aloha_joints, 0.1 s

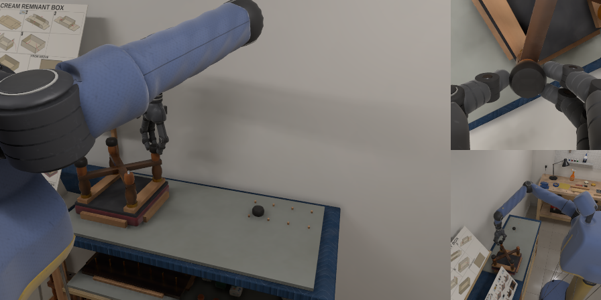R joints 103 21 -112 94 -71 13 106, 794 -30 227, -3 3 -100, 54 84 1, 38, tips 0 -30 176, 15 30 179, -15 29 178. Torso joints 849. Base. Camera -352 -666 801, 87 27 -41, 30 -95 1
[1.796, 0.358, -1.956, 1.636, -1.234, 0.222, 1.848, 0.25, 0.000, -0.030, 0.176, 0.015, 0.030, 0.179, -0.015, 0.029, 0.178, 0.849, 0.000, 0.000, 0.000]

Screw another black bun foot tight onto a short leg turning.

[1.795, 0.358, -1.957, 1.637, -1.233, 0.222, 1.841, 0.27, 0.000, -0.033, 0.176, 0.015, 0.033, 0.179, -0.015, 0.032, 0.178, 0.849, 0.000, 0.000, 0.000]
